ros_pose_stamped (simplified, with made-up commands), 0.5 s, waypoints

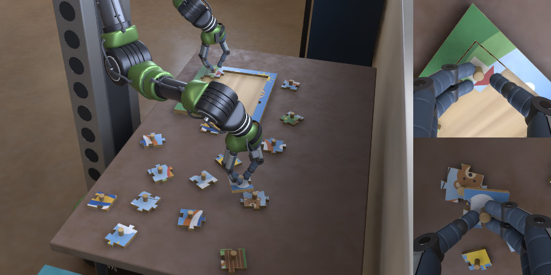R 573 -337 76, 0 0 -100, -68 -74 0, 6, tips 0 -11 145, 12 12 147, -12 11 147. L 216 222 49, 6 3 -100, 68 74 6, 17, tips 0 18 146, 12 -17 147, -12 -17 147. Base. Camera 928 -1207 852, -38 72 -58, 89 46 0
right_pose: {position: {x: 0.5729, y: -0.3368, z: 0.0765}, orientation: {x: 0.932, y: -0.363, z: 0.002, w: 0.001}}
right_gripper: {position: 0.0055}
right_thumb: {thumb_x: 0.0000, thumb_y: -0.0115, thumb_z: 0.1455}
right_index: {index_x: 0.0115, index_y: 0.0116, index_z: 0.1465}
right_middle: {middle_x: -0.0115, middle_y: 0.0107, middle_z: 0.1474}
left_pose: {position: {x: 0.2159, y: 0.2224, z: 0.0491}, orientation: {x: 0.363, y: 0.931, z: 0.022, w: 0.021}}
left_gripper: {position: 0.0174}
left_thumb: {thumb_x: 0.0000, thumb_y: 0.0176, thumb_z: 0.1457}
left_index: {index_x: 0.0115, index_y: -0.0169, index_z: 0.1468}
left_middle: {middle_x: -0.0115, middle_y: -0.0169, middle_z: 0.1469}
base: {forward: 0.0000, left: 0.0000, turn_left: 0.000}

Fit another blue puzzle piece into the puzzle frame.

right_pose: {position: {x: 0.5026, y: -0.1664, z: 0.0765}, orientation: {x: 0.994, y: -0.110, z: 0.001, w: 0.000}}
right_gripper: {position: 0.0020}
right_thumb: {thumb_x: 0.0000, thumb_y: -0.0093, thumb_z: 0.1452}
right_index: {index_x: 0.0115, index_y: 0.0106, index_z: 0.1461}
right_middle: {middle_x: -0.0115, middle_y: 0.0090, middle_z: 0.1467}
left_pose: {position: {x: 0.3070, y: 0.2407, z: 0.0682}, orientation: {x: 0.399, y: 0.917, z: 0.017, w: 0.012}}
left_gripper: {position: 0.0183}
left_thumb: {thumb_x: 0.0000, thumb_y: 0.0177, thumb_z: 0.1456}
left_index: {index_x: 0.0115, index_y: -0.0168, index_z: 0.1468}
left_middle: {middle_x: -0.0115, middle_y: -0.0168, middle_z: 0.1468}
base: {forward: 0.0002, left: 0.0001, turn_left: 0.000}
